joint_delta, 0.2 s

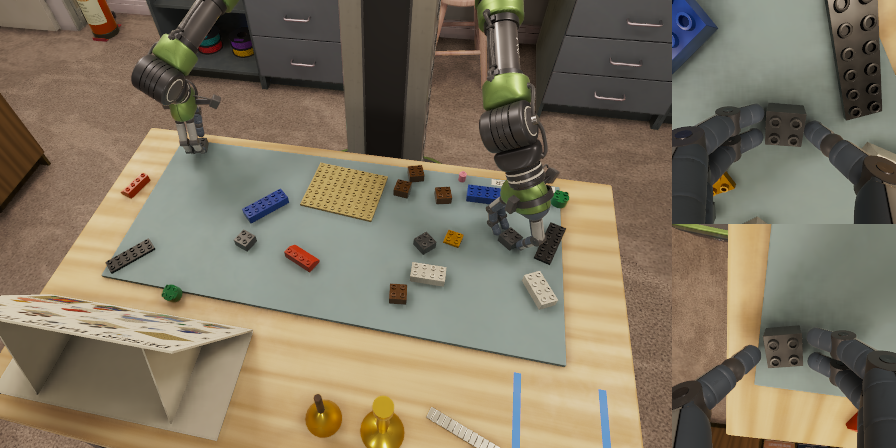R joints 24 1 65 -24 -99 -36, 329 -377 37, -1 0 -100, 96 26 -1, 38, tips 0 -28 146, 12 27 147, -12 27 147. L joints 12 1 65 -39 -38 -117, 461 345 33, 0 0 -100, 66 75 0, 34, tips 0 26 146, 12 -25 147, -12 -25 147. Torso joints 805. Base. Camera 1065 198 816, -57 -20 -80, -24 97 -6

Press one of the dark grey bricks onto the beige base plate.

R500503488501508503492t500505500i500495500m500495500 L500500501500500500481t500495500i500505500m500505500 B500500500
